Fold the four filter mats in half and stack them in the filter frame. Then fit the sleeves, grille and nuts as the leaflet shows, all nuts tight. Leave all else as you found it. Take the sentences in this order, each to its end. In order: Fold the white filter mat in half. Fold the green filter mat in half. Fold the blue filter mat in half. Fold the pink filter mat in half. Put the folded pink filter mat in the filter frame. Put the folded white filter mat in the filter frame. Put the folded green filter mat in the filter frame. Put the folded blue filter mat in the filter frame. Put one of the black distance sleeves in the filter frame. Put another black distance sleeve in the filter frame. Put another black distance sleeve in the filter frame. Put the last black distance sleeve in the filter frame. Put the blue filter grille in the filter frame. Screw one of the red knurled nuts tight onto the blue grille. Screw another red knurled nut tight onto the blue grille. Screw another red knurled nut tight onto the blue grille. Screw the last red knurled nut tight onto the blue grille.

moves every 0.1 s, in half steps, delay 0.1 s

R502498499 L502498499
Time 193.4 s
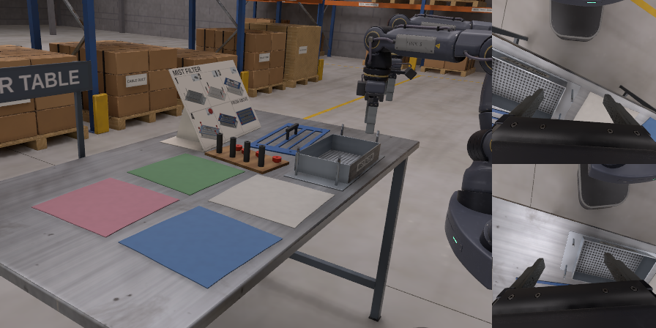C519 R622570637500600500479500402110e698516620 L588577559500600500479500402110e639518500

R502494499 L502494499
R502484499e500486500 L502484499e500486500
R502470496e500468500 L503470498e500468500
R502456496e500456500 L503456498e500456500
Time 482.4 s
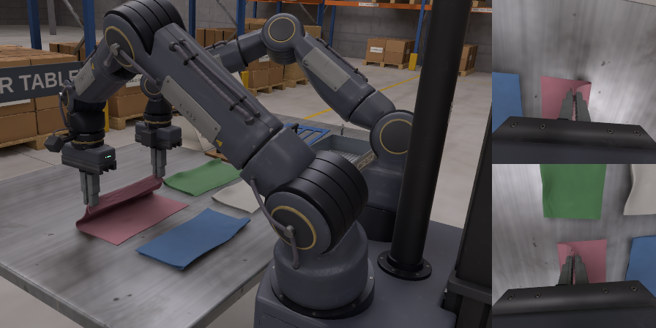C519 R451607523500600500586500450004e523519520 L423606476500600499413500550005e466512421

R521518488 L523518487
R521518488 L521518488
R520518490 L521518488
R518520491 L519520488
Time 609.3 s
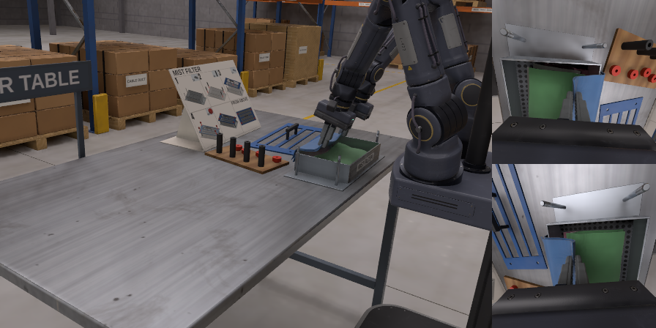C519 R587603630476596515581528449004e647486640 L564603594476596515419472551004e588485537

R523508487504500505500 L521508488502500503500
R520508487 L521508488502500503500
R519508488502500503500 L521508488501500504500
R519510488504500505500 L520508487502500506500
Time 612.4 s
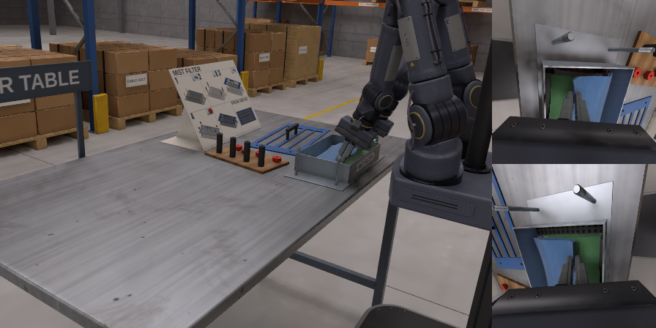C519 R599611622469593520579537451004e645484623 L576611586468593520421463549004e596484547

R502498499498500497520 L504498499496500495522
R503498498495500494500 L503498498495500494500
R504500499494500489500 L502498499495500491500
R506500498492500486500 L504500499492500486500
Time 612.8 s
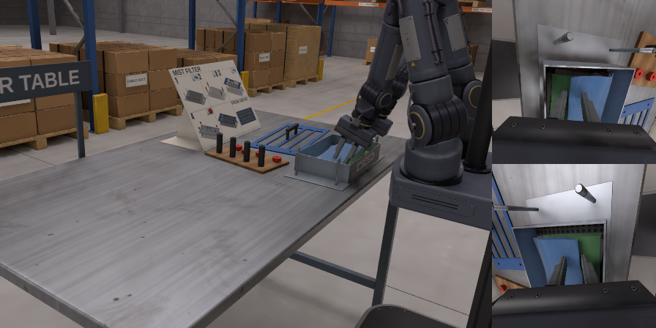C519 R599611622471594518579534450026e645485625 L577611586471594518420466550026e596484546

R506500495489500483500 L508500497489500483500
R509500495487500480500 L509500495487500480500
R509500495485500478500 L509500495487500477500
R509500495485500478500 L511500494486500476500
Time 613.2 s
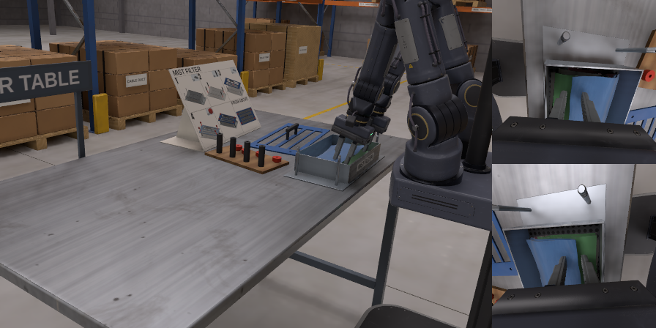C519 R600611621482598511583521448026e644486635 L577611585482598511417479551026e591485542

R511500494487500477500 L511500494487500477500
R512500493487498477500 L512500493487500477500
R511500491485498478500 L512500493487502477500
R509498493488500481500 L511500494488502481500
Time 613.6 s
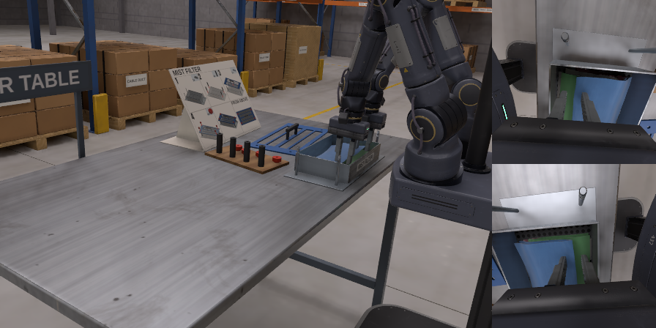C519 R602612620498600501585502447026e642490644 L579611584499600501415498552026e583488539

R508496494490500487500 L509498495492500486500
R506492498495500494500 L506492495
R504488499500500500500 L503486498500500500500
R503480500502500503500 L502478499501500504500
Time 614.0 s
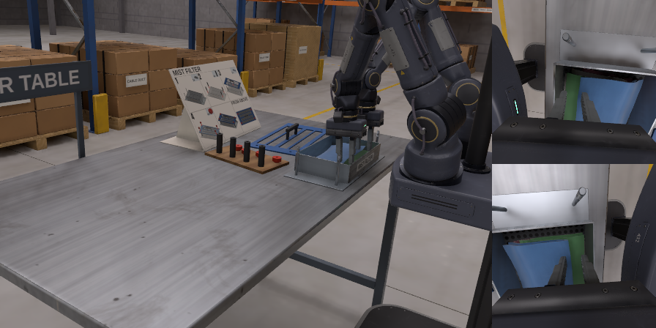C519 R603611619508599494584490447026e641493649 L581611583509599495415511552026e579490539

R500474500504500505503 L500474500502500506503
R498468501506500508500 L498470501505500509500
R497466502507500509500 L497466502507500509504
R497464502505500509500 L497462502506500508500
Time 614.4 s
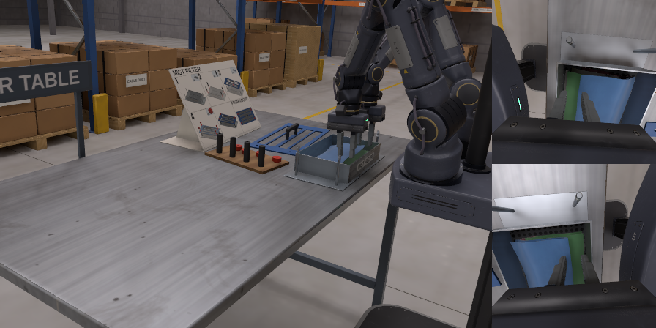C519 R603606619505600497585494447026e646490648 L580606583505600497415506553026e583488535

R495462504503500508504 L495462504505500506503
R494462505 L492462506
R488460507 L488462507
R481460512 L483462511
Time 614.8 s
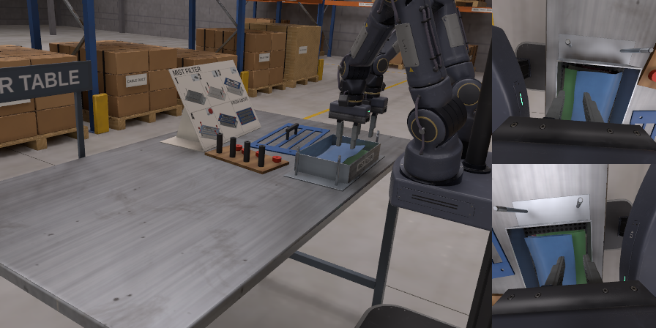C519 R602598620500600500585500447033e653487646 L579598584501600500415500553033e589485529

R477460516500500500505 L477460516498500501505
R472460517 L471458518
R472462517 L471460518
R481474512 L480474510
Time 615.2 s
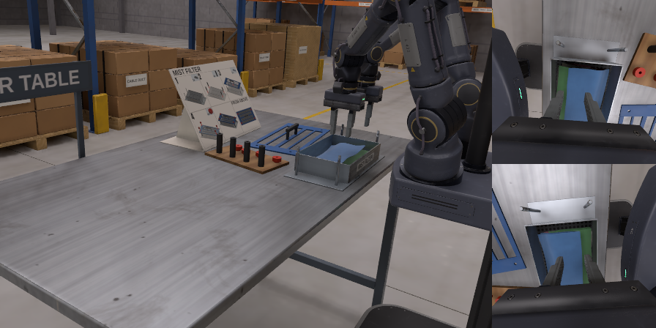C519 R597590623500600500585500447038e656486647 L574590587500600500415500553038e590485527

R494490505
hold
hold
hold
B501500500
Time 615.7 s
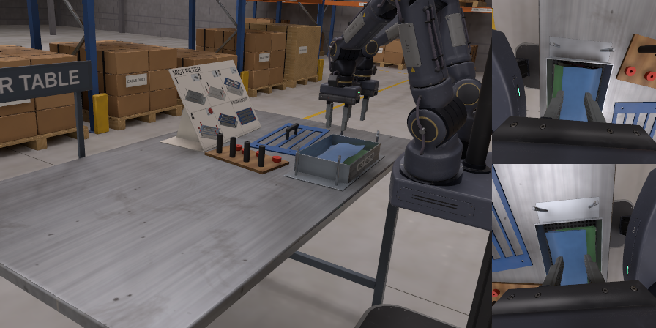C519 R594587625500600500585500447038e657486647 L571587589500600500415500553038e590485526

B507501502
B516503504
L498500501 B520504505
B515502504
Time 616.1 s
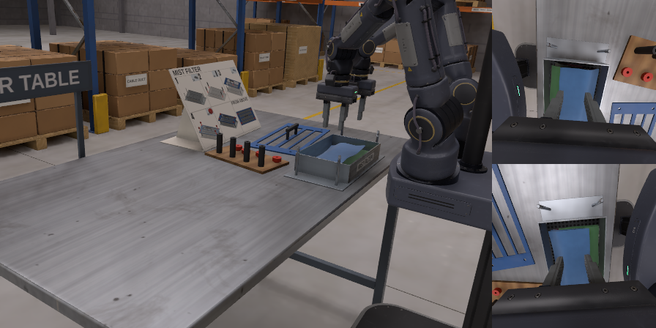C519 R590587626499600500585500448038e654486649 L568587590500600500415500552038e587485527

hold
hold
L509496498501500502500
hold
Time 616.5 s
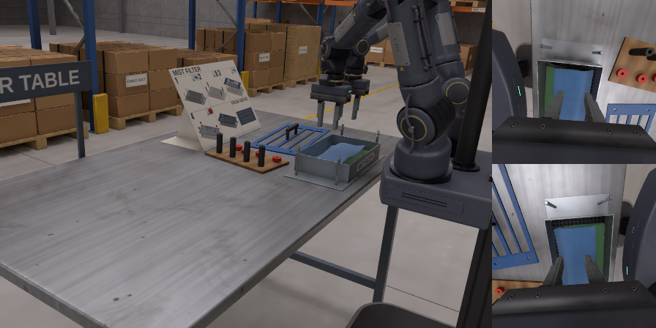C519 R588587627500600500585500448038e650486650 L566587590500600500414500552038e584485528

hold
hold
L502498499
hold
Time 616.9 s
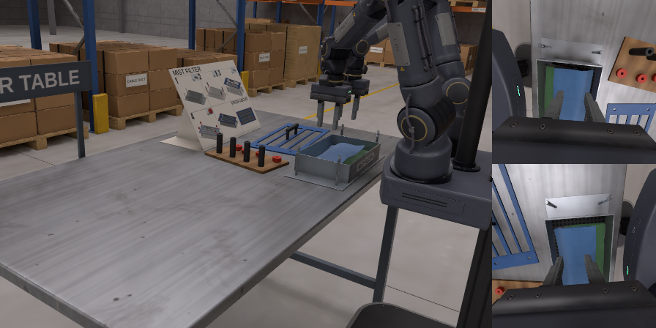C519 R587587627500600500585500448038e650486650 L565587591500600500414500552038e584485528

hold
R508498514500504500500 L494500499
R515496529500506500500 L484502500
R522494541500508500500 L477502500
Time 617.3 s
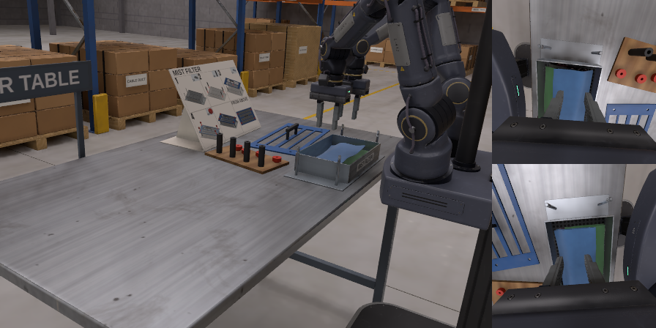C519 R588587629500600500585500447038e650486650 L564587590500600500414500552038e584485528

R525494544500510500500 L476502499
R527494550500512500500 L473502498
R529492553500512500500 L469502499
R531492559500512500500 L467504500
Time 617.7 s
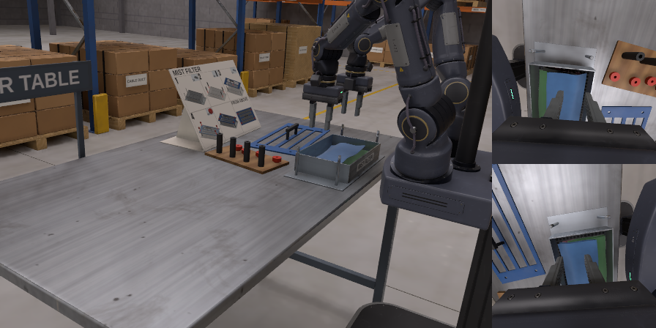C519 R593586639500600499580500440038e657485652 L558588591500600500414500552038e582486529

R532492564500514500500 L464504500
R535492567502516499500 L463504499
R536490568502516499500 L460504498
R537490570500514500500 L460504498
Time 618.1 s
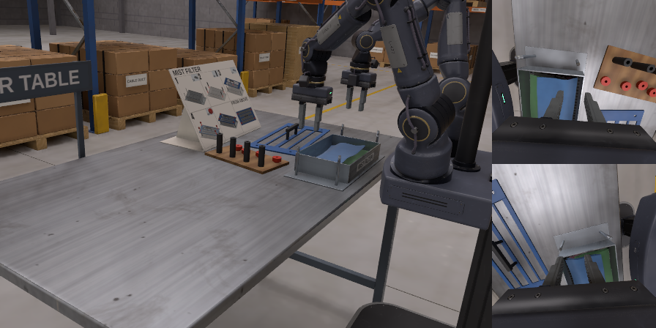C519 R600584652500600500574500433038e666485652 L551589591500600500414500552038e579487531

R537490573500516500500 L459504499500502500497
R538492574502516499500 L459504499
R538490577503518500500 L456506499
R538490574501516502500 L456506499501500502497
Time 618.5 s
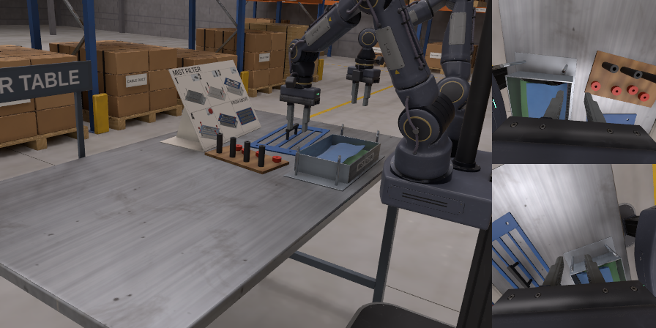C519 R607583668500600500566500425038e672484651 L541590591500600500415500552038e575489533

R537490573500516500500 L459504499
R537492573500516500500 L459504499
R537492573502516499500 L459504499
R535490567502514499500 L462504500
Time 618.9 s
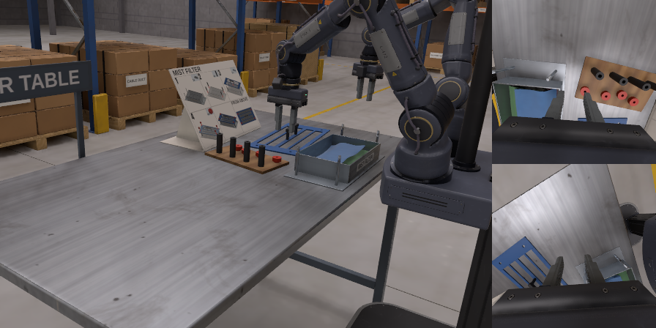C519 R615581683499600499556500417038e676484651 L532591591500600500415500552035e571492535

R534490565502514499500 L463504499
R531492559500514500500 L466504499
R529494556500514500500 L469502499
R527494550500512500500 L472502500
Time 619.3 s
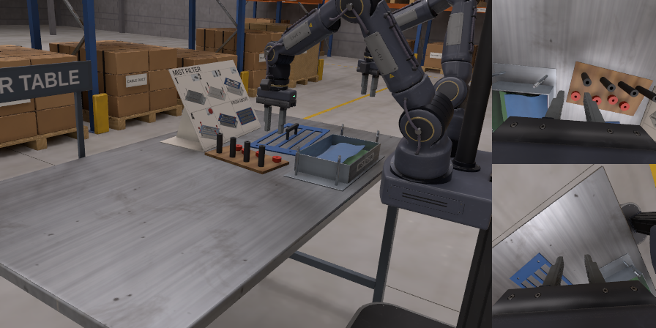C519 R621579697500600499547500412038e676485652 L524592591500600500415500552035e567494537

R523494545502510499500 L473502498
R522494541502510499500 L478502497
R519494534501508502500 L480502498
R512496519
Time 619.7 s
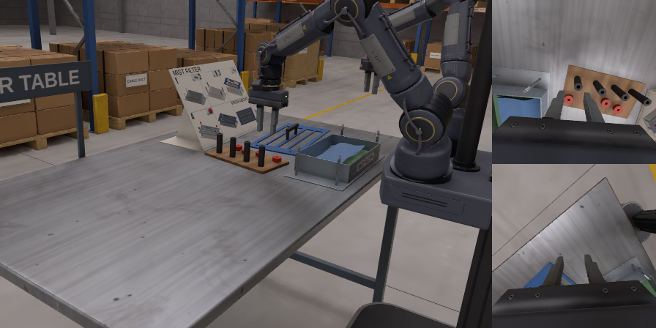C519 R626578707500600500540500409038e674486654 L519593591500600500415500552035e564497538

hold
R502498499 L502498499
hold
L500500500
L498512501
L497526502
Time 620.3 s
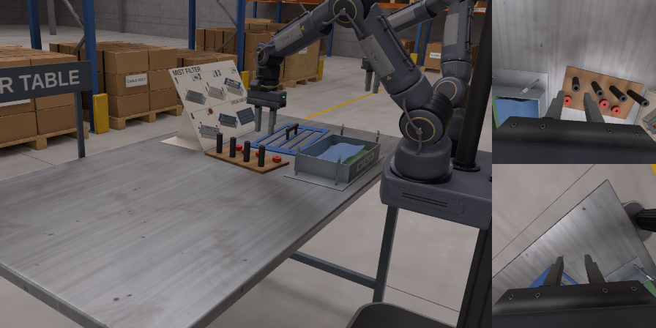C519 R627578708500600500539500408038e674486655 L518593591500600500415500552035e563497538

L497540502
L498548501
L499550498
L500550497
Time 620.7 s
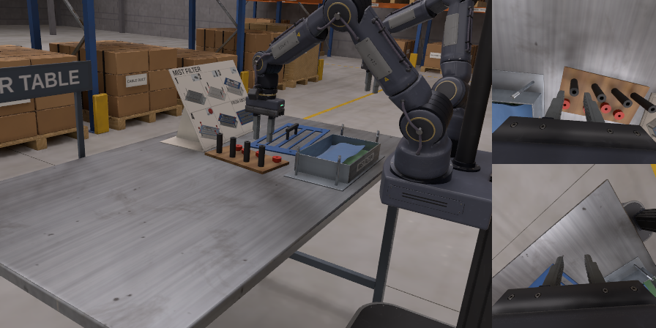C519 R627578708500600500540500408038e674486655 L517601592500600500415500552035e560500541

L500544497
L502534499500500500500
L502518499
hold
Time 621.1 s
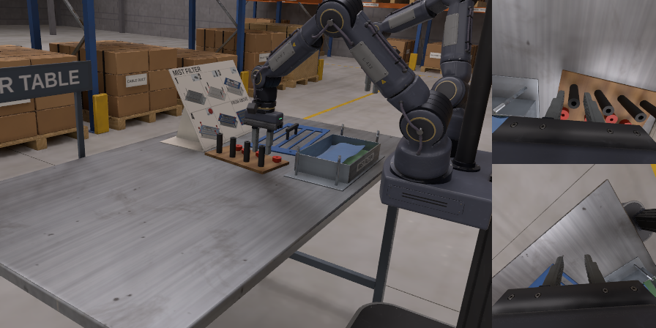C519 R627578708500600500540500408038e674486655 L517610592500600500415500552035e556504543

hold
hold
L502498499500500500474
hold
hold
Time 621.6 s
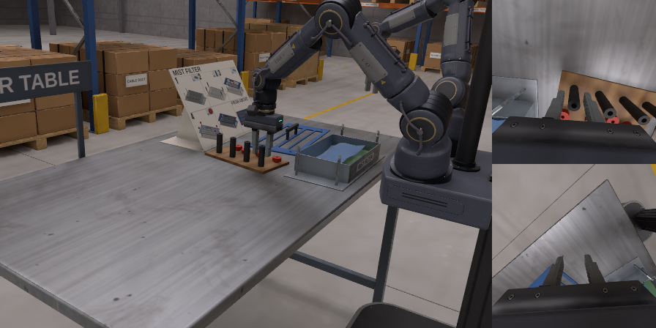C519 R627578708500600500540500408038e674486655 L517611592500600500415500552035e556504543

hold
hold
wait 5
L502486499
L502474499
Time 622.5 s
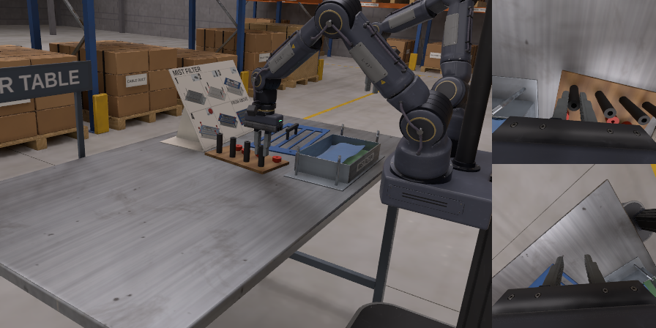C519 R627578708500600500540500408038e674486655 L517611592500600500415500552019e556504543

L500462500
L502458499
L502456499
L504452499
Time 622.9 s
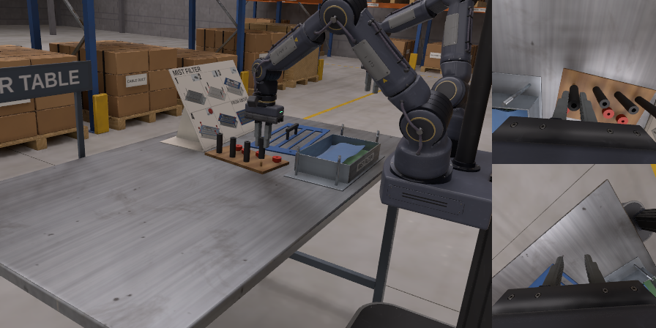C519 R627578708500600500540500408038e674486655 L517603592500600500415500552019e558502542

L509446495
L515442490
L524442486
L532448485
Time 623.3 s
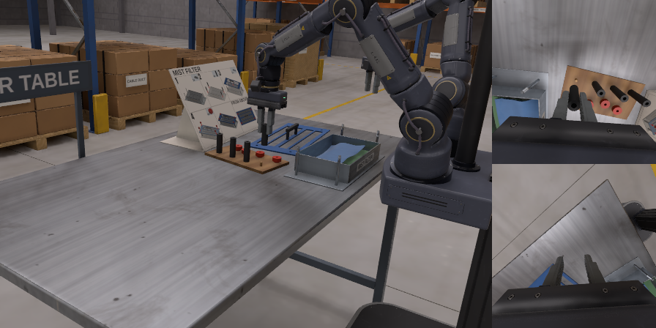C519 R627578708500600500540500408038e674486655 L519592591500600500415500552019e563497538

L536456484500502500500
L538468480
L539476479
L544480478
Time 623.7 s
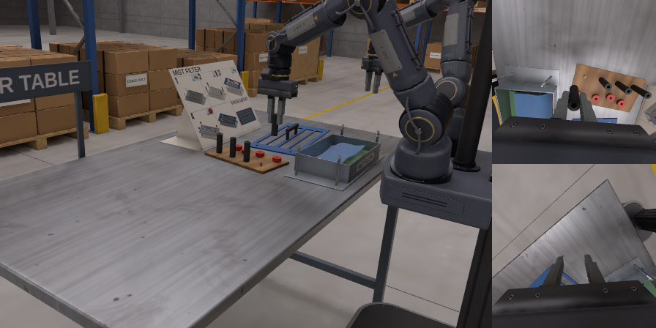C519 R627578708500600500540500408038e674486655 L526584588500600500415500553019e570492533

L547484478
L548486477
L544490478
L542492479
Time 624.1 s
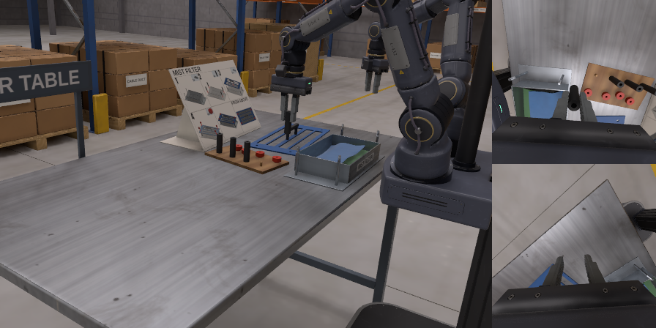C519 R627578708500600500540500408038e674486655 L536581583500600500415500553019e577488527

L541496481
L535496483
L521498488
hold
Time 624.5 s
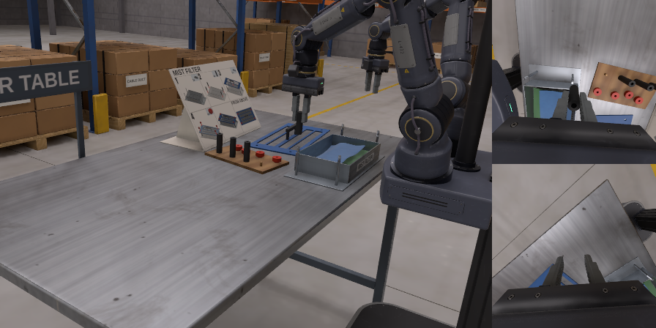C519 R627578708500600500540500408038e674486655 L543580580500600500415500553019e583486523

hold
hold
L502506499
L502512499
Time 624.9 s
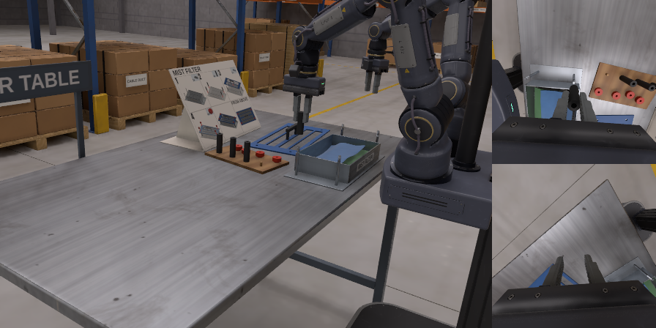C519 R627578708500600500540500408038e674486655 L543580580500600500415500553019e584486523

L502520499500498500500
L500522497
L500524497
L500522497
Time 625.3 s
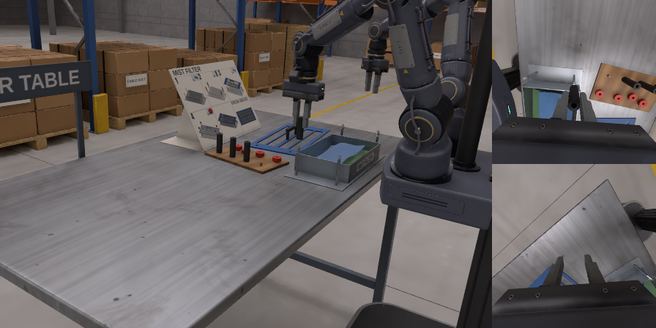C519 R627578708500600500540500408038e674486655 L543585580500600500415500552019e582486524

L503520498
L502516499
L502510499
hold
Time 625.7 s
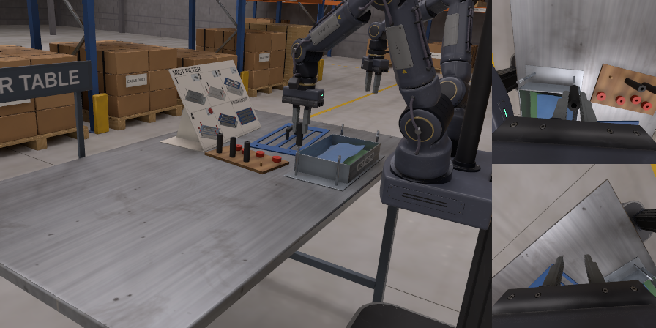C519 R627578708500600500540500408038e674486655 L543589580500600500415500552019e580487525

L500498497
hold
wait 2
L502502499
L502506499
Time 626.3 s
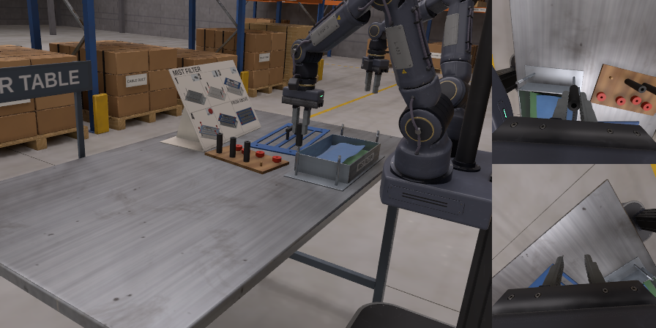C519 R627578708500600500540500408038e674486655 L543589579500600500415500552019e580487525

L502510499
L502510499
L502510499
L502510499
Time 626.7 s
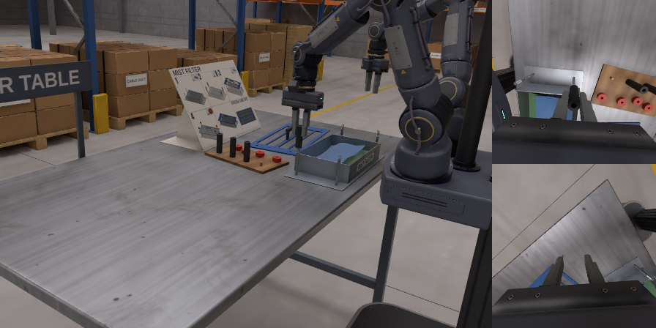C519 R627578708500600500540500408038e674486655 L543591580500600500415500552019e579487526

L502510499
L500510497
L500510497
L502510499
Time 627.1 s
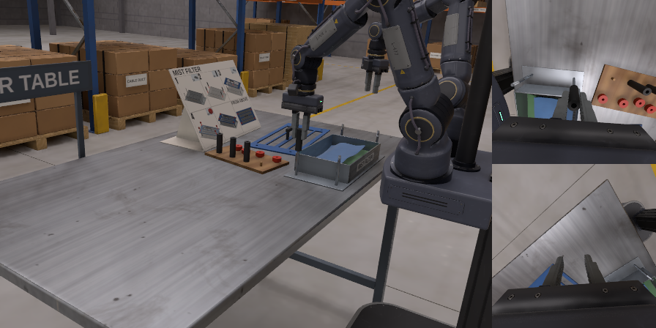C519 R627578708500600500540500408038e674486655 L543593580500600500415500552019e578488527

L502510499
L502510499
L502510499
L502510499
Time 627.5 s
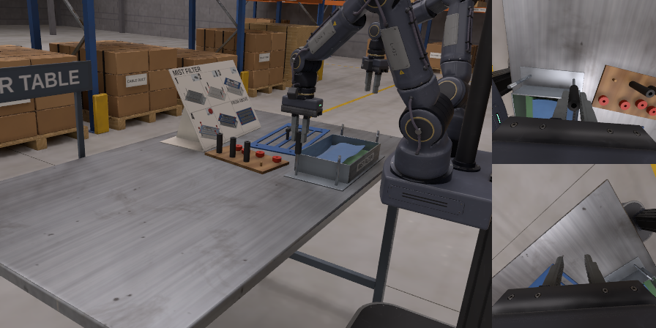C519 R627578708500600500540500408038e674486655 L543596580500600500415500552019e577488528

L502510499
L502510499
L502510499
L502510499
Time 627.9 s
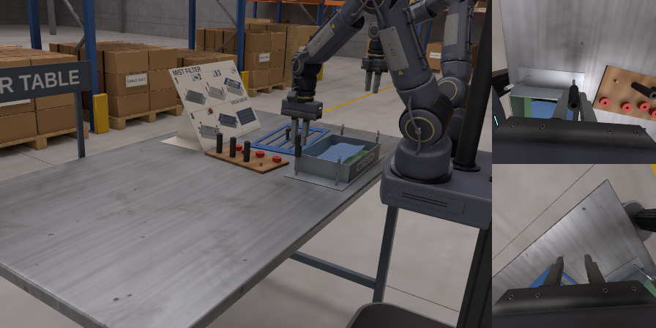C519 R627578708500600500540500408038e674486655 L543598580500600500415500552019e575489529

L502512499
L500512497
L500510497
L502510499
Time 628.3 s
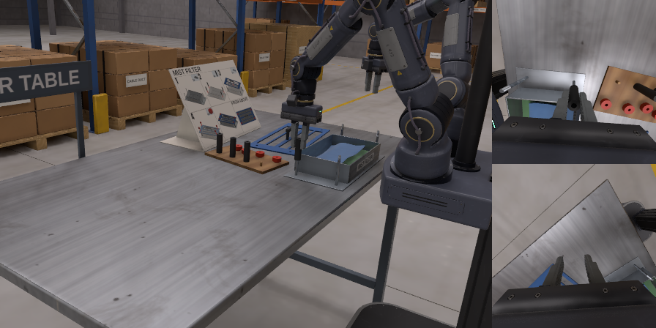C519 R627578708500600500540500408038e674486655 L543601580500600500415500552019e574490530

L502510499
L502510499
L502510499
L502510499
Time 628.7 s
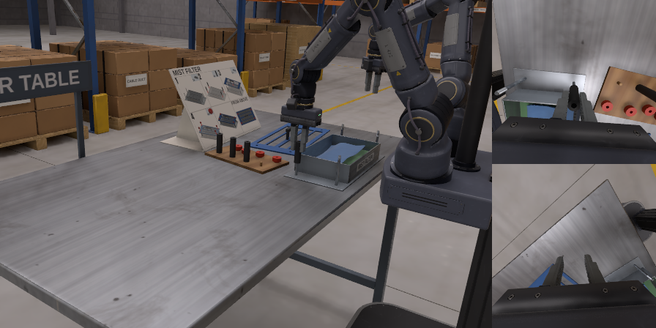C519 R627578708500600500540500408038e674486655 L543603580500600500415500552019e573490531

L500510497
L500510497
L502510499
L502510499
